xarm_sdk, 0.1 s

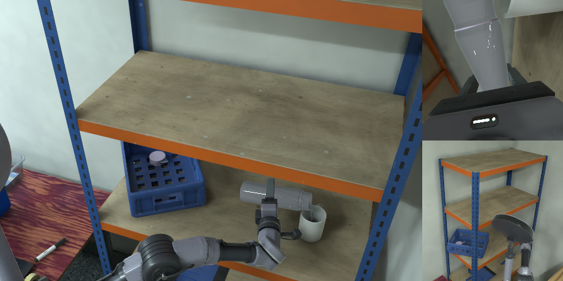R 780 150 119, 54 84 -4, 9 -11 -99, 67. Camera 162 -725 1150, 33 72 -62, 91 -42 0
arm.set_servo_cartesian([779.6, 149.6, 118.7, -92.5, -7.8, -32.2])
arm.set_gripper_position(520)

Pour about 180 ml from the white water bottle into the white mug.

arm.set_servo_cartesian([779.6, 149.8, 121.5, -92.3, -6.9, -32.3])
arm.set_gripper_position(442)
